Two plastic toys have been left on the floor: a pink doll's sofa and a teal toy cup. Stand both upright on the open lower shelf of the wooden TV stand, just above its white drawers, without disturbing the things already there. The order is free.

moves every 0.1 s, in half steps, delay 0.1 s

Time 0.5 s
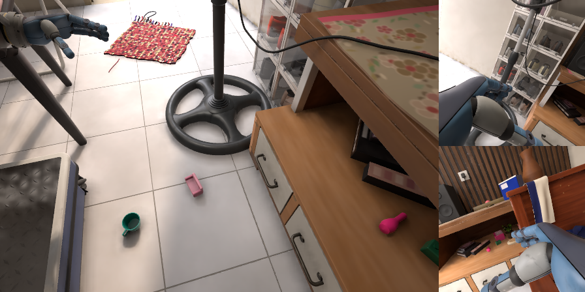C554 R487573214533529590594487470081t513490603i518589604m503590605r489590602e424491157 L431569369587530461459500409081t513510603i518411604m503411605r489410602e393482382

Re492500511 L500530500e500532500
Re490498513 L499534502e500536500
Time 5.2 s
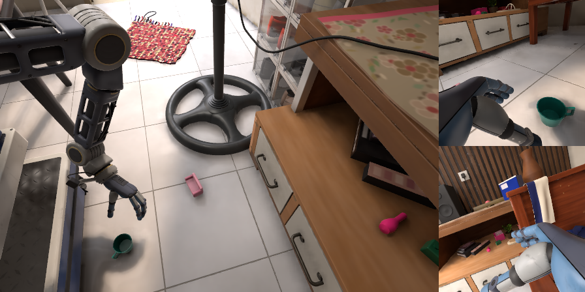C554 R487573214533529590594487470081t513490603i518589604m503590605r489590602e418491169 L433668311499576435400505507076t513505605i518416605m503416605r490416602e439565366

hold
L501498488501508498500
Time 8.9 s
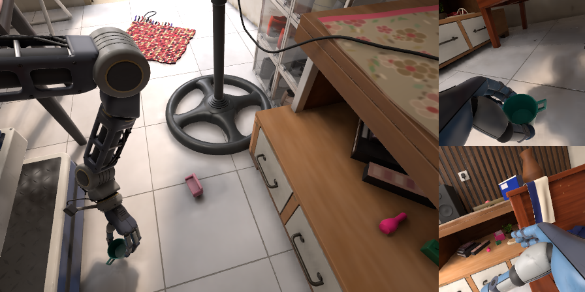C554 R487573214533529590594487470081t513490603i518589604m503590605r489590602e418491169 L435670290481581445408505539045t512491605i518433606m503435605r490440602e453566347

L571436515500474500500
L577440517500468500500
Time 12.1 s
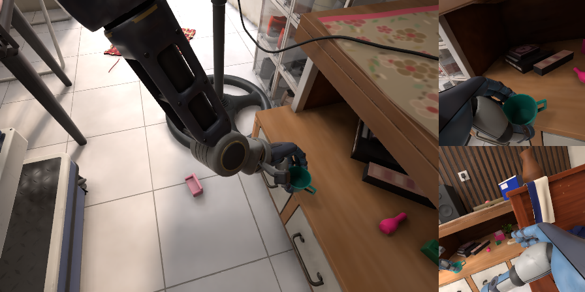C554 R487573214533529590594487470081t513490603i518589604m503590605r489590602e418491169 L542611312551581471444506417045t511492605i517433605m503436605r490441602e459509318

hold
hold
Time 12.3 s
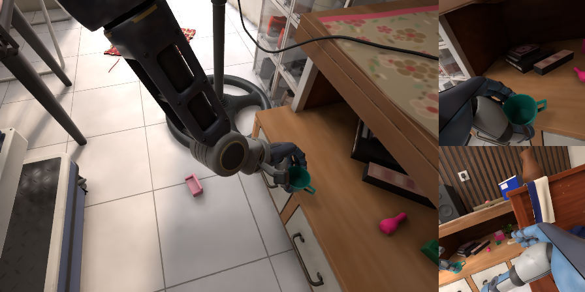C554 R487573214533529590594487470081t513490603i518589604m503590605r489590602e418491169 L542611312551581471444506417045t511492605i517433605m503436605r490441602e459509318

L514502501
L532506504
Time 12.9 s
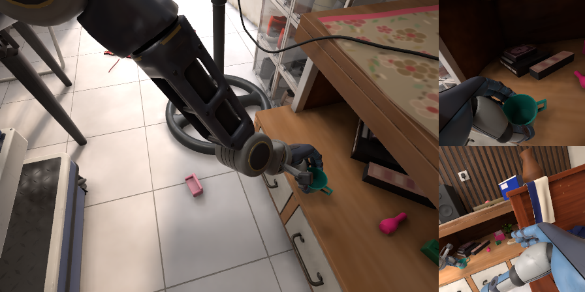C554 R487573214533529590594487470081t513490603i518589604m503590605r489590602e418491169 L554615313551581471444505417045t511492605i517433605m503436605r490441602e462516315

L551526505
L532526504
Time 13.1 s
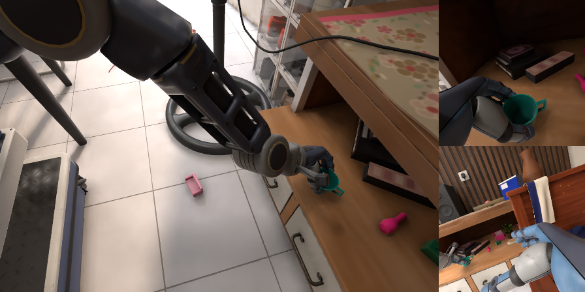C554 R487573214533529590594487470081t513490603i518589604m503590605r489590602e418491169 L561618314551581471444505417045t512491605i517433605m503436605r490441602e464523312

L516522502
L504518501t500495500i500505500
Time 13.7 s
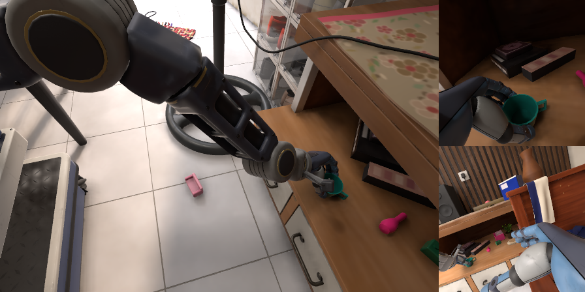C554 R487573214533529590594487470081t513490603i518589604m503590605r489590602e418491169 L564623314551581471444506417047t512493604i518432606m503435605r490440602e466531311

Lt500509500i500491500m500488500r500486501
Lt500505500r500486500
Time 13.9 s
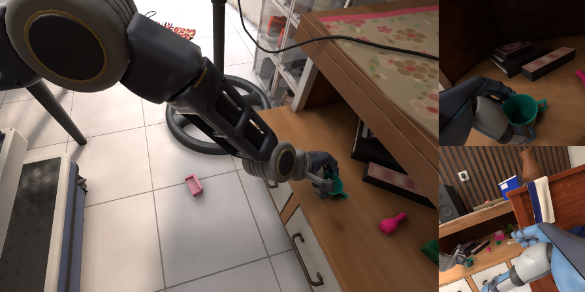C554 R487573214533529590594487470081t513490603i518589604m503590605r489590602e418491169 L564623314551581471444506417054t512496604i518428606m503431605r490436602e466531311

Lr500489500
hold
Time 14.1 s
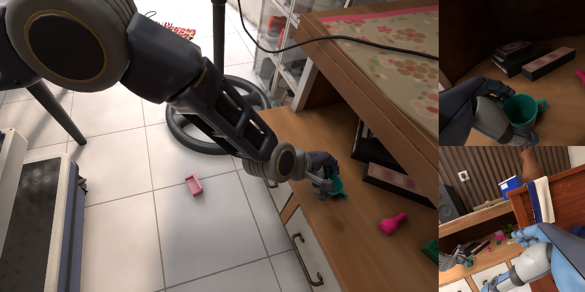C554 R487573214533529590594487470081t513490603i518589604m503590605r489590602e418491169 L564623314551581471444506417064t512500604i518423606m503423605r490426603e466531311

hold
L490482507r500498500
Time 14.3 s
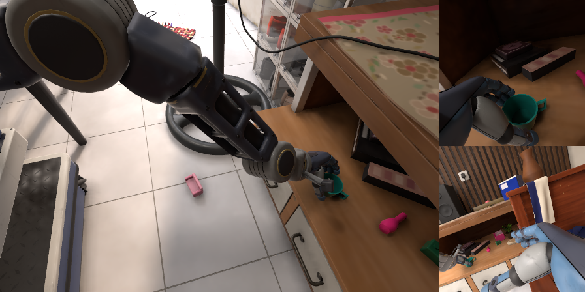C554 R487573214533529590594487470081t513490603i518589604m503590605r489590602e418491169 L564623314551581471444506417065t512500604i518422606m503422605r490423603e466531311

L478466513t500501500i500499499m500498500
L466456519500498500500
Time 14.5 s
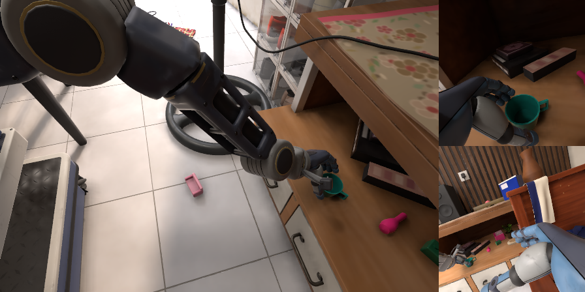C554 R487573214533529590594487470081t513490603i518589604m503590605r489590602e418491169 L563620315551581471444506417065t512500604i518422606m503422605r490422603e466529311

L453458520500496500500t500502500i500498500m500498500r500498500
L432472524501488498500
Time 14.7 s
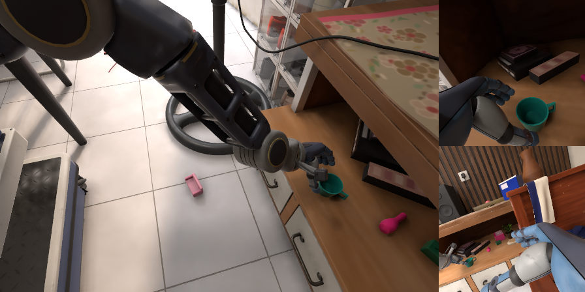C554 R487573214533529590594487470081t513490603i518589604m503590605r489590602e418491169 L559616317551581471445506417067t512501604i518421605m503421605r490421603e464523314

L415490524502480497500t500502500i500498500m500498500r500497499
L407512521502472497500
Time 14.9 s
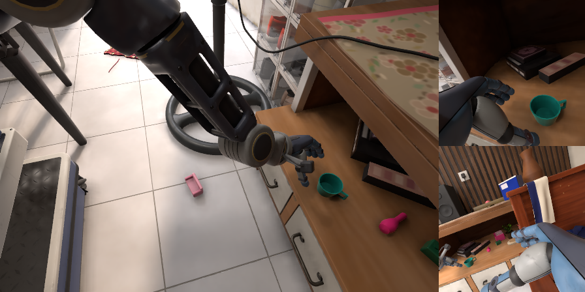C554 R487573214533529590594487470081t513490603i518589604m503590605r489590602e418491169 L551614320553581475449507414069t512502604i518420605m503420605r490420603e462517316

L407526518504466495500t500502500i500498500m500497500r500498500
L407542518504464495500i500498500
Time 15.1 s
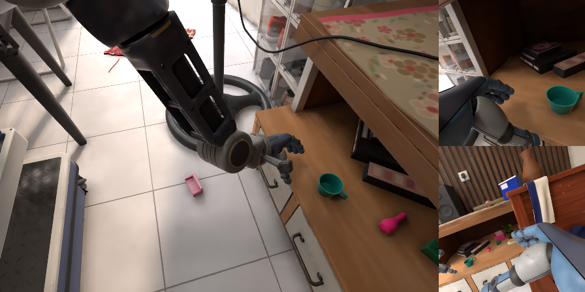C554 R487573214533529590594487470081t513490603i518589604m503590605r489590602e418491169 L541616322557580481459508409071t512503604i518419605m503419605r490418602e461513317

L407552518504464495500t501502500i500498500m500498500r500498500e511530498
L410560518504466495500
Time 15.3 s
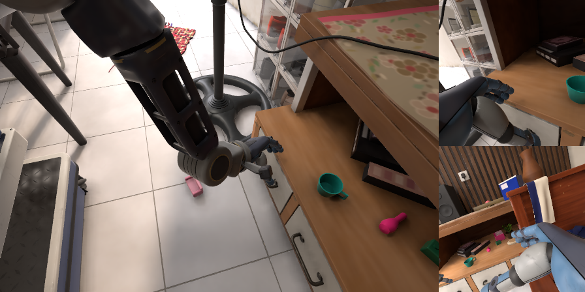C554 R487573214533529590594487470081t513490603i518589604m503590605r489590602e418491169 L531621325560579490472510405074t512504604i518417605m503417605r490417602e461514316

L411564519504468495500t500502500i500498500m500498500r500498500
L412568517504468495500
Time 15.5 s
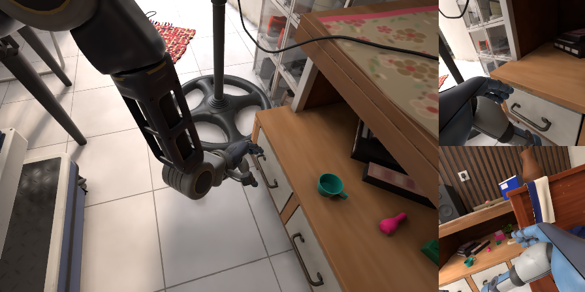C554 R487573215533529590594487470081t513490603i518589604m503590605r489590602e418491169 L522627327563578499484512402076t513505604i518416605m503417605r490416602e462518317

L414568516502466494500t500502500i500498500m500498500r500498500
L416568515502464494500
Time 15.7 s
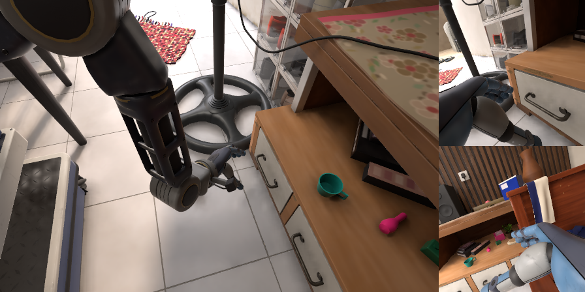C554 R487573214533529590594487470081t513490603i518589604m503590605r489590602e418491169 L510636330564576509499513401079t512507604i518415605m503415605r490415602e465528316

L416568515505462494500t500502500i500499500m500498500r500498500
L416568515505462494500t500501500i500499500
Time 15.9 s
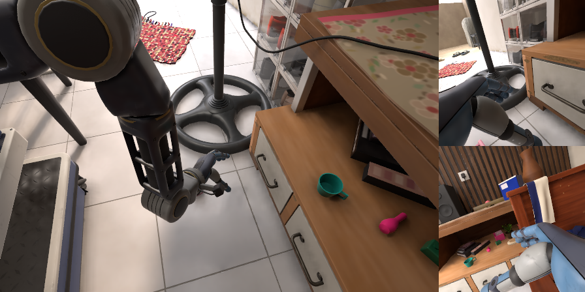C554 R487573214533529590594487470081t513490603i518589604m503590605r489590602e418491169 L502644332564575519513514402081t513508604i518414605m503414605r490414602e466536315

L416568515504464495500t500501500i500498500m500497501r500498500
L415568517504466495500t500501500
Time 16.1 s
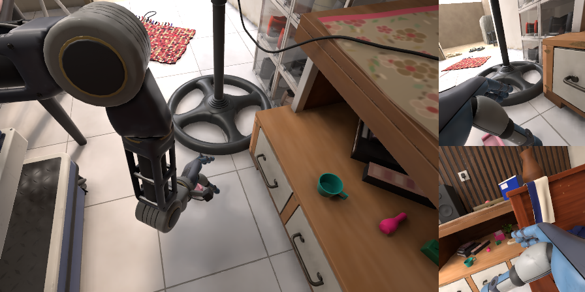C554 R487573214533529590594487470081t513490603i518589604m503590605r489590602e418491169 L495649334563573527524515404081t512508604i518413605m503413605r489413602e467540315

L415568517504468495500t500502499m500498500r500498500e494584511
L421564516502472497500i500498499
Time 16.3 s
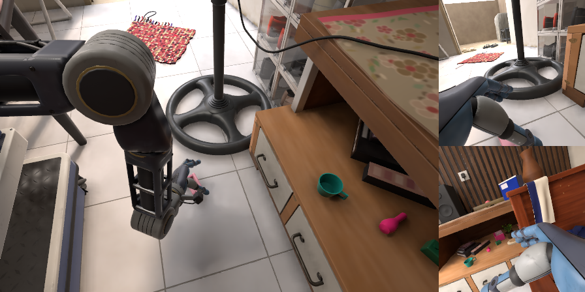C554 R487573214533529590594487470081t513490603i518589604m503590605r489590602e418491169 L486657336560572535535516408081t512509604i518413605m503411606r489412602e467549315

L430558513502478497500
L447544511502484497500
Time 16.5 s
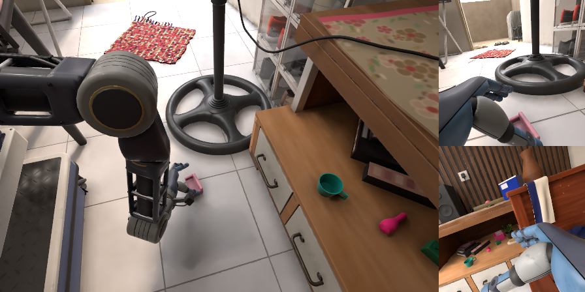C554 R487573214533529590594487470081t513490603i518589604m503590605r489590602e418491169 L477663338557571542544516412081t512510603i518414605m503411605r489410602e466557316

L467528508500490497500
L484512505
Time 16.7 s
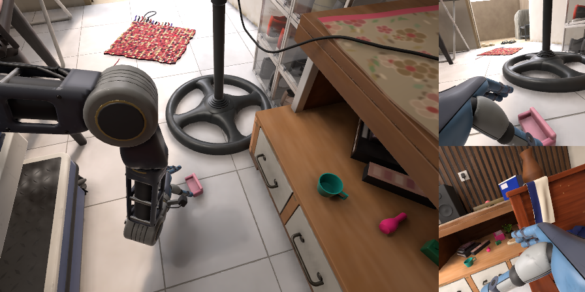C554 R487573214533529590594487470081t513490603i518589604m503590605r489590602e418491169 L472668339556570545549516414081t512510603i518415605m503411605r489410602e465564316

hold
hold
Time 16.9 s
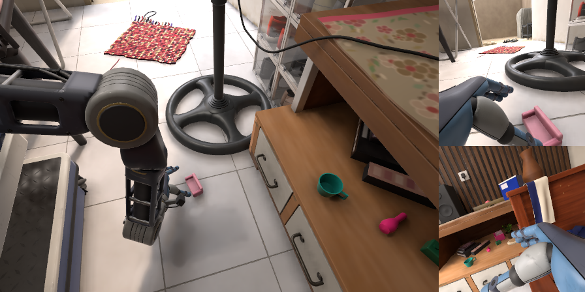C554 R487573214533529590594487470081t513490603i518589604m503590605r489590602e418491169 L471669339556570545550515415081t512510603i518415605m503411605r489410602e465565317

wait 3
L501498498
hold
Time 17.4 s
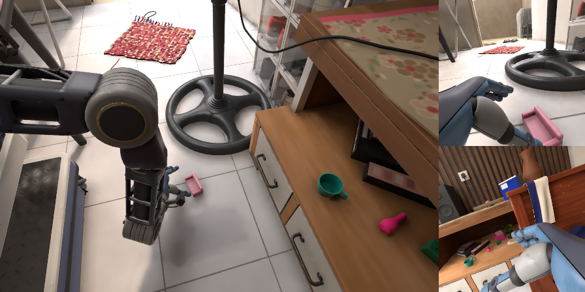C554 R487573214533529590594487470081t513490603i518589604m503590605r489590602e418491169 L471669339556570545550515415081t512510603i518415605m503411605r489410602e465565317

hold
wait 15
L509508502500502500500
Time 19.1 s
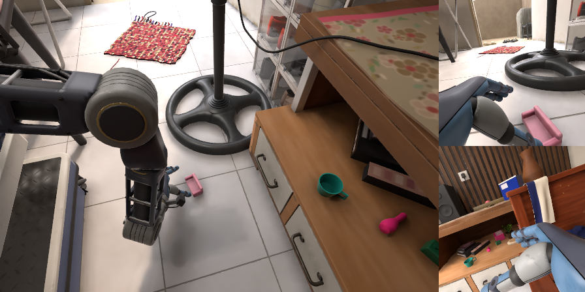C554 R487573214533529590594487470081t513490603i518589604m503590605r489590602e418491169 L471669339556570545550515415081t512510603i518414605m503411605r489410602e465565317

L518520503
L522526504500504500500
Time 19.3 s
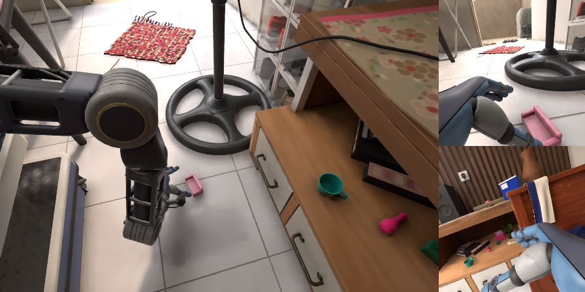C554 R487573214533529590594487470081t513490603i518589604m503590605r489590602e418491169 L472669339556570545549515414081t512510603i518414605m503411605r489410602e464566317

L524528505
L521526508
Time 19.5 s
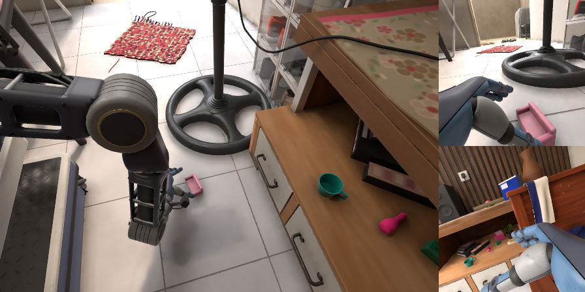C554 R487573214533529590594487470081t513490603i518589604m503590605r489590602e418491169 L474672340556570544548516414081t512510603i518414605m503411605r489410602e464568316

L520524510
L517522510
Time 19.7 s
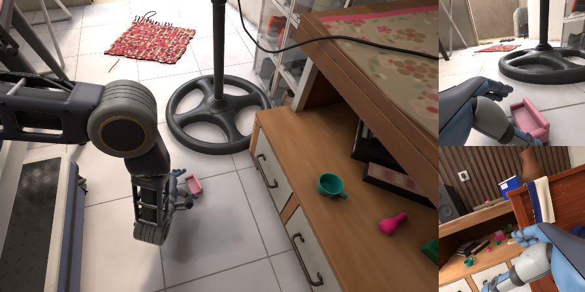C554 R487573214533529590594487470081t513490603i518589604m503590605r489590602e418491169 L477675340556570544548516414081t512510603i518413605m503411605r489410602e463571316

L514518508
L509510504
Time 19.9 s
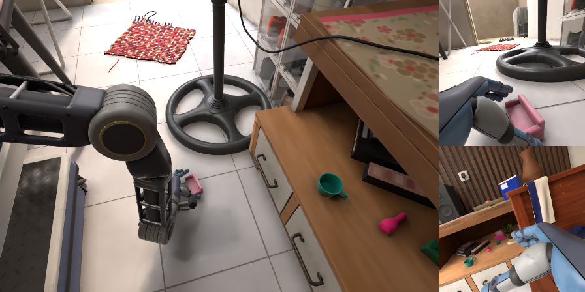C554 R487573214533529590594487470081t513490603i518589604m503590605r489590602e418491169 L479678341556570544548516414081t512510603i518413605m503411605r489410602e463573316

hold
L500498500
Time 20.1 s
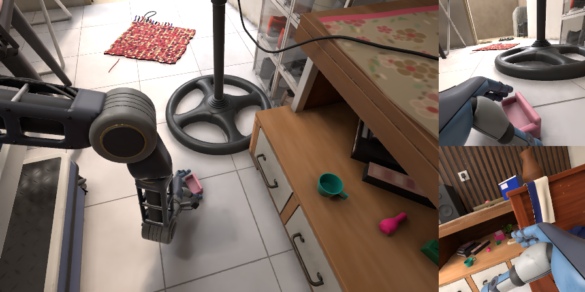C554 R487573214533529590594487470081t513490603i518589604m503590605r489590602e418491169 L480680342556570544548516414081t512510603i518413605m503411605r489410602e462575316

Lt500491501i500505500m500506500r500506500
Lt500490501i500511500m500512500r500512500
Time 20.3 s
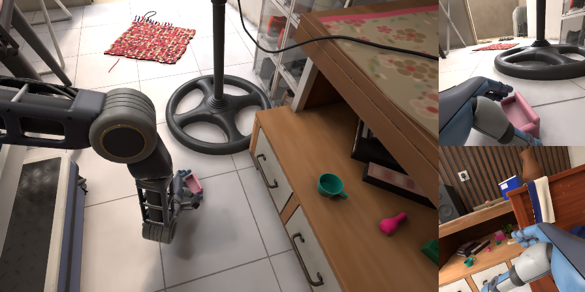C554 R487573214533529590594487470081t513490603i518589604m503590605r489590602e418491169 L480680342556570544548516414081t512510603i518413605m503411605r489410602e462575316

Lt500491501m500512500r500512500
Lt500493501m500505500r500505500
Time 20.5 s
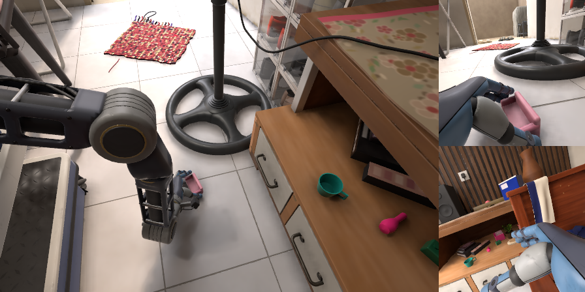C554 R487573214533529590594487470081t513490603i518589604m503590605r489590602e418491169 L480680342556570544548516414073t513503604i518419607m503417605r489417602e462574316

Li500495500m500499500r500501500
Lt500488501i500496501m501500500
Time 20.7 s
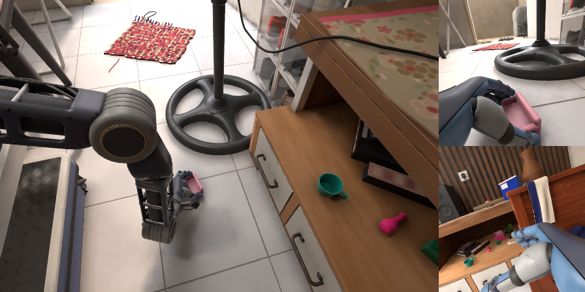C554 R487573214533529590594487470081t513490603i518589604m503590605r489590602e418491169 L480680342556570544548516414069t513503604i518423605m503420605r489421602e462574316

Lt499488501i500500501m500502500
Lm500504500
